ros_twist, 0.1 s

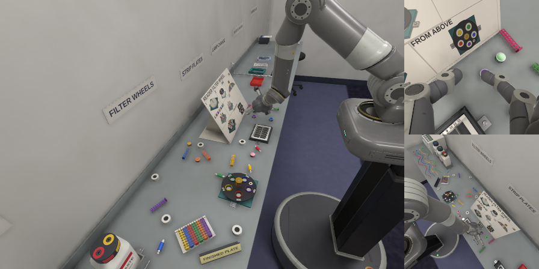R 524 -299 73, 45 -51 -73, -73 -68 2, 31, tips 0 -28 176, 30 124 157, 0 26 178, -30 124 157. Camera 431 757 744, 30 -72 -62, -95 -31 -9

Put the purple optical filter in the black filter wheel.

twist: {linear: {x: -0.035, y: -0.091, z: -0.075}, angular: {x: 0.21, y: 0.05, z: -0.17}}
gripper: {position: 0.035}
thumb: {thumb_x: 0.000, thumb_y: 0.000, thumb_z: 0.000}
index: {index_x: 0.000, index_y: 0.000, index_z: 0.000}
middle: {middle_x: 0.000, middle_y: 0.000, middle_z: 0.000}
ring: {ring_x: 0.000, ring_y: 0.000, ring_z: 0.000}
